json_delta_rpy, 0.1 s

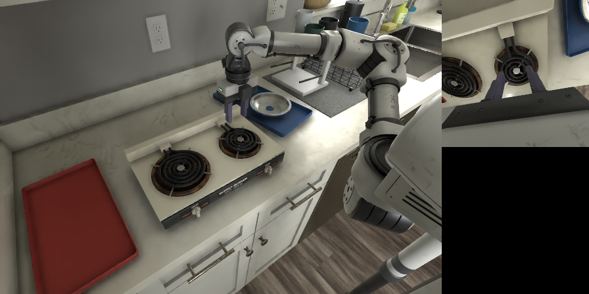R 659 21 153, -1 0 -100, -1 -100 0, 45. Base. Camera 201 393 585, 59 -41 -69, -57 -82 -1

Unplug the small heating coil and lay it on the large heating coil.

{"arm": {"position": {"x": 5.3, "y": 0.8, "z": -3.2}}}
